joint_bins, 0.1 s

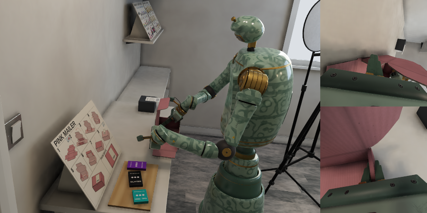R joints 39 23 -70 108 27 -98 97, 475 -59 828, 69 4 -73, 9 -99 4, 9. L joints 17 17 3 93 96 -96 41, 497 193 844, 33 -75 -57, 5 -59 81, 0. Torso joints 336. Base. Camera 269 1468 1551, 14 -92 -37, -98 -18 7

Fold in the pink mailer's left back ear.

128 128 128 128 128 128 128 11 116 122 131 144 118 131 130 1 128 128 128 128
